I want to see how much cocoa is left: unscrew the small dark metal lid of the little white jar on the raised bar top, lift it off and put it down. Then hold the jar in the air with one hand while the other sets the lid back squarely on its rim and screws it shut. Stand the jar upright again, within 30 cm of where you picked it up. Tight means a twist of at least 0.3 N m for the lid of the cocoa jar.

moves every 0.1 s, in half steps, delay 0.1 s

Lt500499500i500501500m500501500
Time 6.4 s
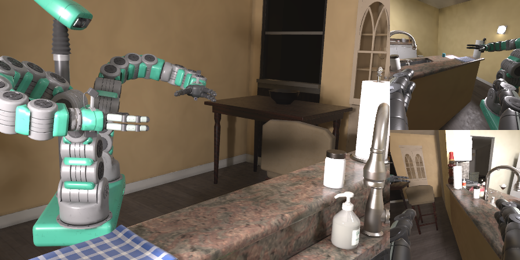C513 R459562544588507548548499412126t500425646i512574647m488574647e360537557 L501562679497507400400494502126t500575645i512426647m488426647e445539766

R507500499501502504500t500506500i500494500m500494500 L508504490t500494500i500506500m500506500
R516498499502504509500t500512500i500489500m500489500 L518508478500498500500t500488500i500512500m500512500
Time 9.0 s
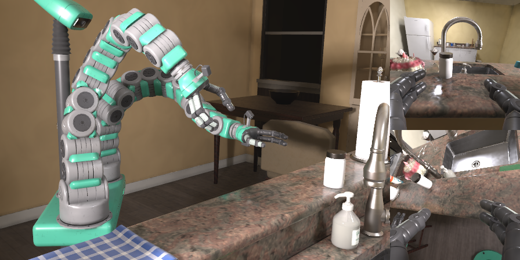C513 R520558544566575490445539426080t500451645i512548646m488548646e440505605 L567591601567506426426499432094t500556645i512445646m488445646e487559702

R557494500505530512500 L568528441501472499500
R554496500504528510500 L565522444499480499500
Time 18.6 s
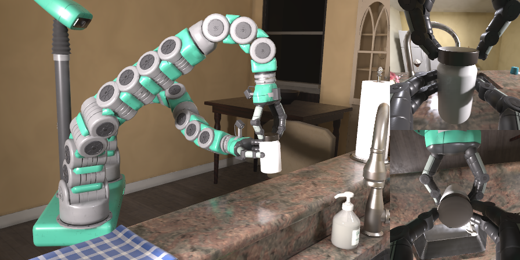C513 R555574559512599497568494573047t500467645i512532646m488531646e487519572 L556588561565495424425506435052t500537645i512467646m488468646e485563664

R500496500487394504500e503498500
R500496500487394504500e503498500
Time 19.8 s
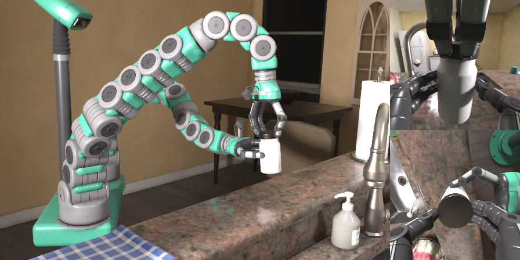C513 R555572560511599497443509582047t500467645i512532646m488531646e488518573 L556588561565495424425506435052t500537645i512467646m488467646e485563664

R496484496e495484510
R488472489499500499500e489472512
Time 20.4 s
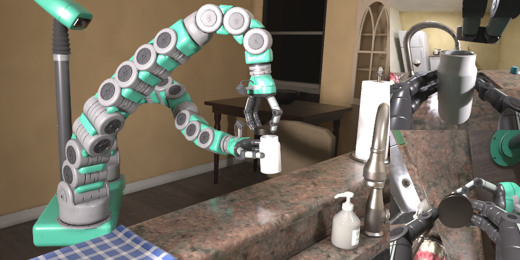C513 R549567553512599497444509582047t500467645i512532646m488531646e483513573 L556588560565495424425506435052t500537645i512467646m488467646e485563664

R446520419501508507500
R449532425501508507500
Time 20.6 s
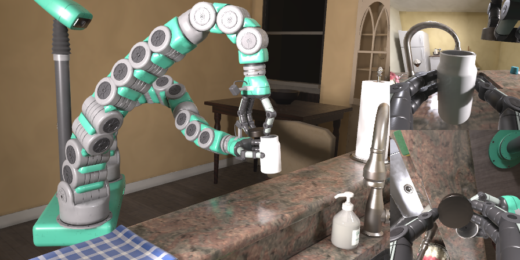C513 R544568544510599498445507583047t500467645i512532646m488531646e480511569 L556588561565495424425506435052t500537645i512467646m488467646e485563664

R459556440501508507500
R471578459501508507500
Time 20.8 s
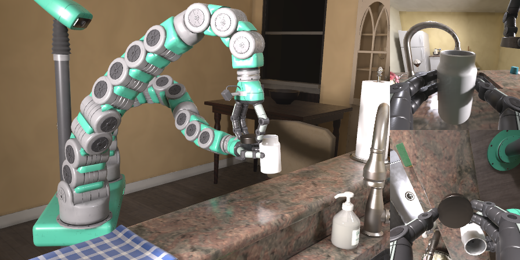C513 R538571536507600498448505585047t500467645i512532646m488531646e478511566 L556588561565495424425506435052t500537645i512467646m488467646e485563664

R483590475501508507500
R491596484501508507500
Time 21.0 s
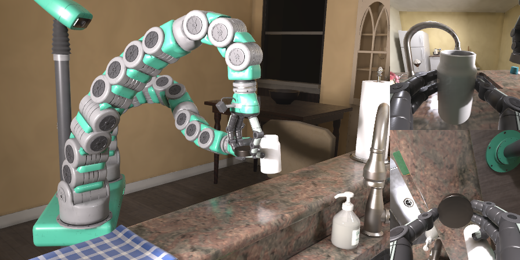C513 R535580531505600499450503587047t500467645i512532646m488531646e478513564 L556588561565495424425506435052t500537645i512467646m488467646e485563664

R496598493500508506500
R499592499501508504500
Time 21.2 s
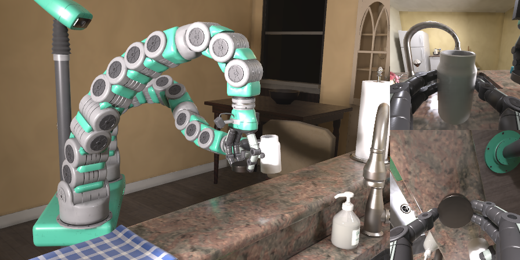C513 R533590529502600500453501588047t500467645i512532646m488531646e480516564 L556588561565495424425506435052t500537645i512467646m488467646e485563664

R499576501
R499558501
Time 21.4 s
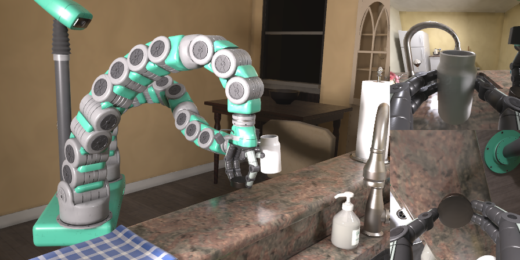C513 R533600529500600500455500589047t500467645i512532646m488531646e482520564 L556588561565495424425506435052t500537645i512467646m488467646e485563664

R501542501e512520511
R501530501
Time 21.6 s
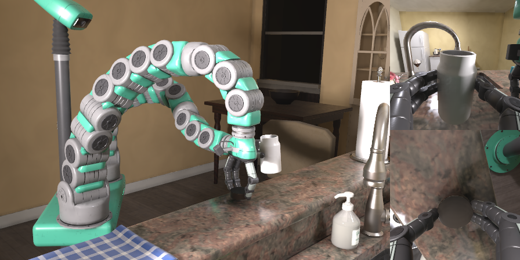C513 R533607529500600501456499590047t500467645i512532646m488531646e483522564 L556588561565495424425506435052t500537645i512467646m488467646e485563664

R500516500
L500500500
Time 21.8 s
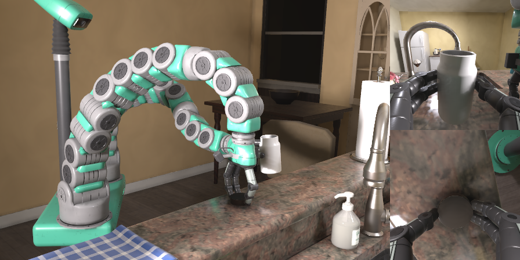C513 R533611529500600500456500590047t500467645i512532646m488531646e485524565 L556588561565495424425506435052t500537645i512467646m488467646e485563664

hold
hold
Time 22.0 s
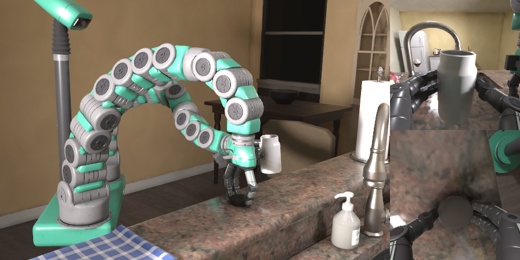C513 R533611529500600500456500590047t500467645i512532646m488531646e485524565 L556588561565495424425506435052t500537645i512467646m488467646e485563664

Rt500517496i500486497m500487497
Rt500499500i500499500m500499500
Ri500501500m500501500
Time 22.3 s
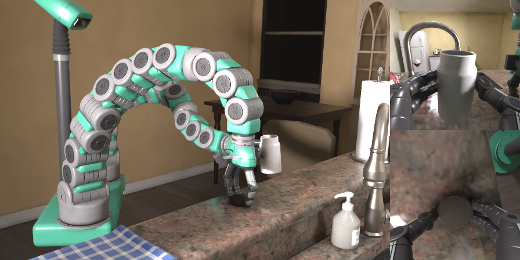C513 R533611529500600500456500590048t500467645i512532646m488531646e485524565 L556588561565495424425506435052t500537645i512467646m488467646e485563664

Rt500499500i500501500m500501500
Rt500499500i500502500m500502500
R501498499t500498500i500502500m500502500
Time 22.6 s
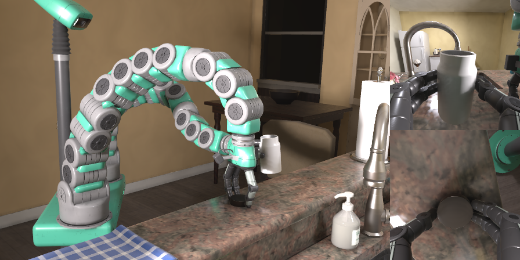C513 R533611529500600500456500590052t500464645i512534646m488533646e485524565 L556588561565495424425506435052t500537645i512467646m488467646e485563664

R501482499t500492500i500509500m500510500
R500466500t500487500i500513500m500515500
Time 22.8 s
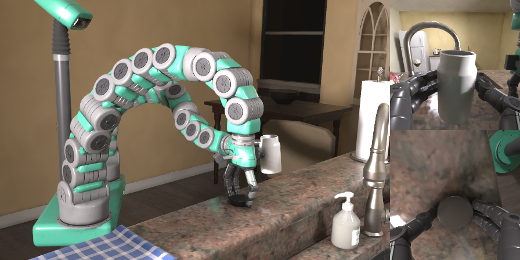C513 R533611529500600500456500590055t500463645i512535646m488534646e485524565 L556588561565495424425506435052t500537645i512467646m488467646e485563664

R501460501m500512500
R499464501t500494500m500507500
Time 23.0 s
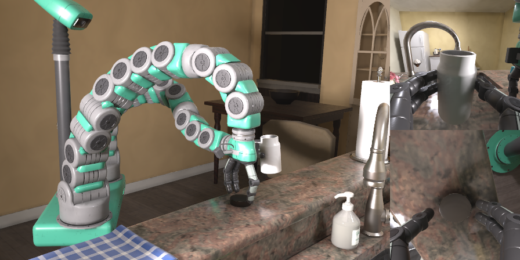C513 R533606529500600500456500590072t500455645i512544646m488544647e484522565 L556588561565495424425506435052t500537645i512467646m488467646e485563664

R497478500
hold
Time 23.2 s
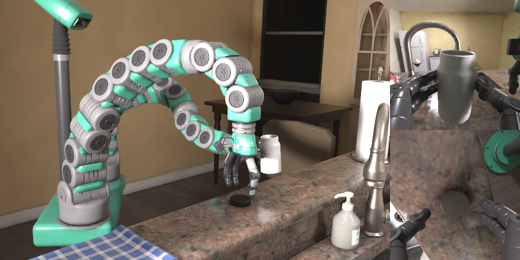C513 R533603529500600500456500590079t500451645i512547646m488547646e483521565 L556588561565495424425506435052t500537645i512467646m488467646e485563664

hold
hold
R500518500t500504500i500496500m500497500
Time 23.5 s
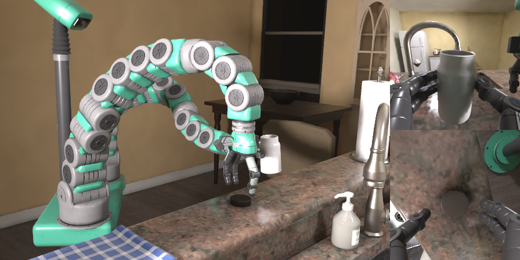C513 R533602529500600500456500590079t500451645i512548646m488548647e483521565 L556588561565495424425506435052t500537645i512467646m488467646e485563664

R499534499t500506500i500494500m500495500
R499540499m500495500
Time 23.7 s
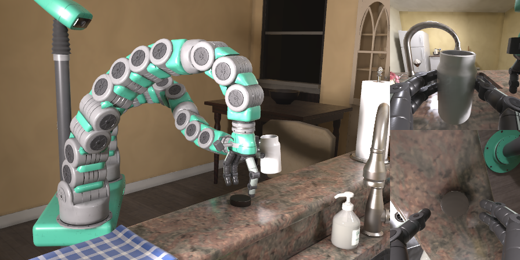C513 R533604529500600500456500590078t500452645i512547646m488547647e483521565 L556588561565495424425506435052t500537645i512467646m488467646e485563664

R500534500i500494500m500495500
R501520501t500504500i500495500m500495500
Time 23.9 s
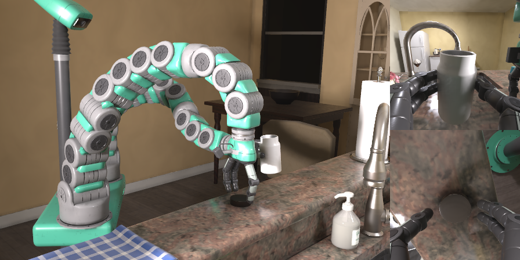C513 R533608529500600501456500590070t500456645i512543646m488544647e484523565 L556588561565495424425506435052t500537645i512467646m488467646e485563664

Rt500505500i500495500m500495500
Rt500505500i500495500m500495500
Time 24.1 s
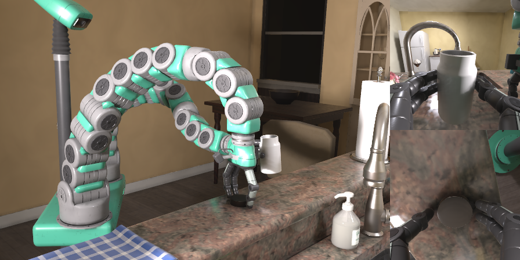C513 R533611529500600501456499590066t500457645i512540646m488541647e484524565 L556588561565495424425506435052t500537645i512467646m488467646e485563664

Rt500505500i500495500m500495500
Rt500505500i500495500m500495500
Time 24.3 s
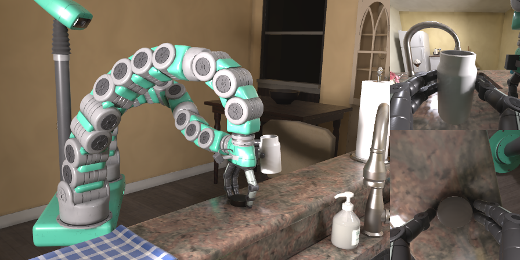C513 R533611529500600500456500590060t500461645i512537646m488538647e484524565 L556588561565495424425506435052t500537645i512467646m488467646e485563664

Rt500505500i500495500m500495500
Rt500505500i500495500m500495500
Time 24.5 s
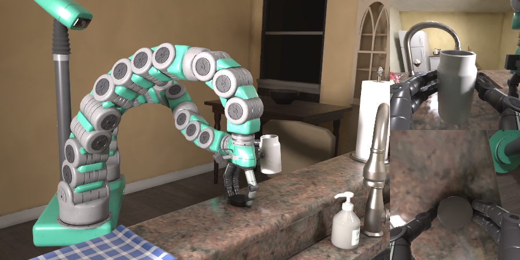C513 R533611529500600500456500590054t500464645i512535646m488536647e484524565 L556588561565495424425506435052t500537645i512467646m488467646e485563664

Rt500499500i500501500m500495500
Rt500505499i500496499
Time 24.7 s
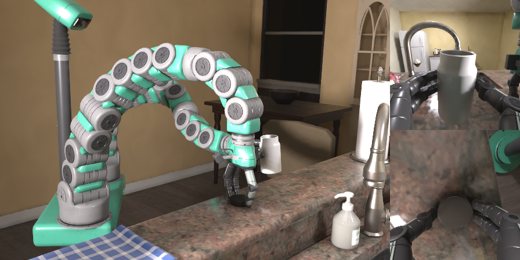C513 R533611529500600500456500590051t500465646i512534646m488533647e484524565 L556588561565495424425506435052t500537645i512467646m488467646e485563664

Rt500519495i500487497m500488497
Rt500531490i500478494m500480494
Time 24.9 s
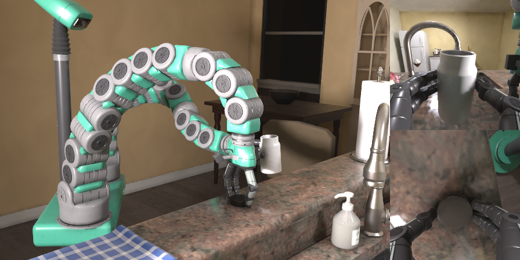C513 R533611529500600500456500590051t500465645i512533646m488532647e484524565 L556588561565495424425506435052t500537645i512467646m488467646e485563664

Rt500533488i500475493m500476492
R500496500t500532488i500473493m500474492
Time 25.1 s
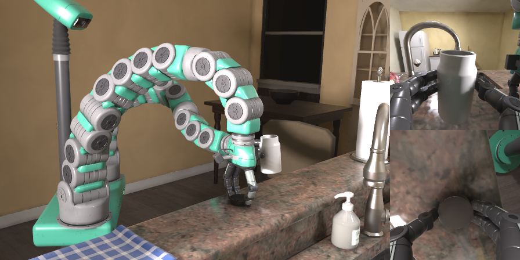C513 R533611529500600500456500590048t500468645i512533646m488532646e484524565 L556588561565495424425506435052t500537645i512467646m488467646e485563664

R500484500 L500500500499500499500
R500466500
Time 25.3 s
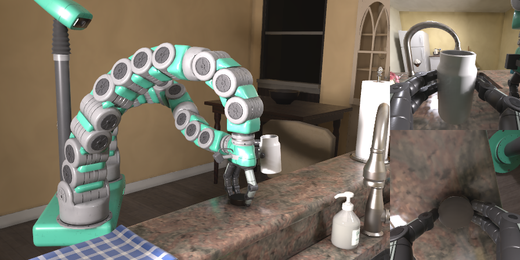C513 R533610529500600500456500590047t500468645i512532646m488531646e484523565 L556588561565495424425506435052t500537645i512467646m488467646e485563664

R500444500499500499500 L501500499499500499500
R499426501497498497500 L501500499499500499500
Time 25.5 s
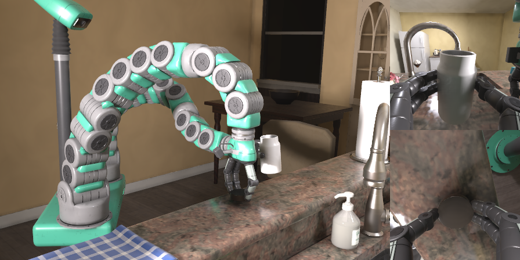C513 R533606529501600500456500590047t500468645i512532646m488531646e483522565 L556588561565494424425506435052t500537645i512467646m488467646e485564664

R499412501495496494500
R500406503493494493500
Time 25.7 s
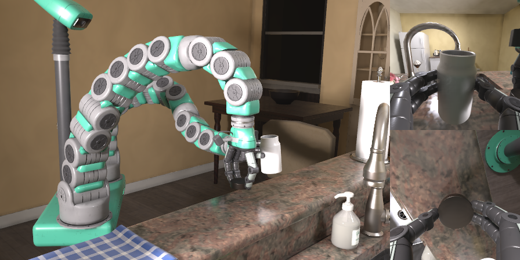C513 R533597529502600498455502589047t500468645i512532646m488531646e481519566 L556588560565493424425506435052t500537645i512467646m488467646e485564664

R505404509493492493500
R510406518493492493500
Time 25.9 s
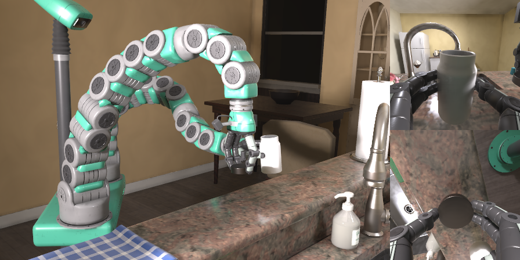C513 R533586529505600496453506588047t500468645i512532646m488531646e478515567 L556588560565493424425506435052t500537645i512467646m488467646e485564664

R518412532493494493500
R526424547492494491500
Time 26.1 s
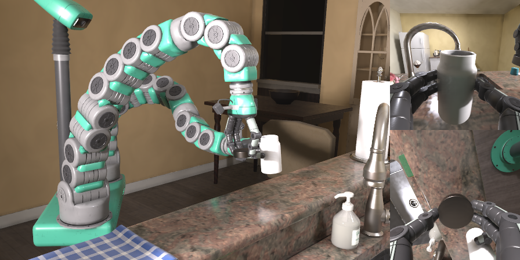C513 R534576531508599493451510586047t500468645i512532646m488531646e476511569 L556588560565493424425506435052t500537645i512467646m488467646e485564664

R538450563493492490500
R547476579495492491500
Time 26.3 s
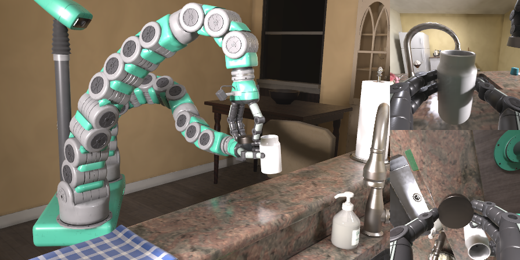C513 R538568537512599490449515585047t500468645i512532646m488531646e475509572 L556588560565493424425506435052t500537645i512467646m488467646e485564664

R551492583493494493500
R550498582493494493500
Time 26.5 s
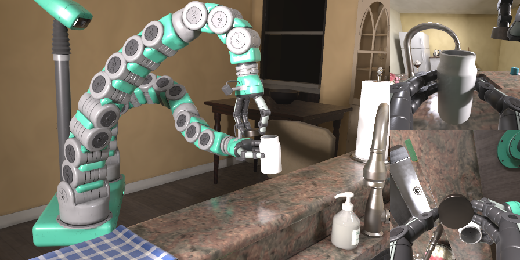C513 R543567546515598489447518583047t500468645i512532646m488531646e476508578 L556588560565493424425506435052t500537645i512467646m488467646e485564664

R543502572495496494500
R537506559496498496500
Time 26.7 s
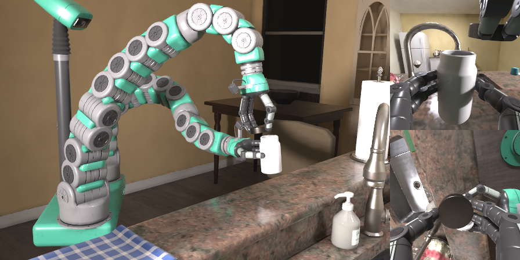C513 R548567554518597486446521581047t500468645i512532646m488531646e477509584 L556588560565493424425506435052t500537645i512467646m488467646e485564664

R526512538
R516516521
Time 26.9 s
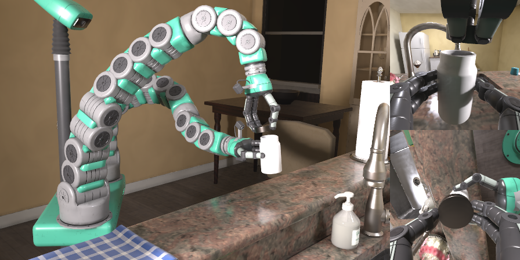C513 R552568560519597485446523581047t500468645i512532646m488531646e479510588 L556588560565493424425506435052t500537645i512467646m488467646e485564664

R507512510
hold
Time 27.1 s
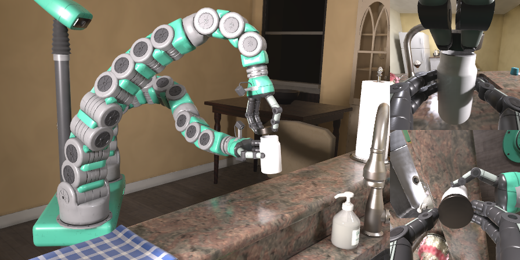C513 R553569561519597485446523581047t500468645i512532646m488531646e480511590 L556588560565493424425506435052t500537645i512467646m488467646e485564664

hold
hold
R500504497
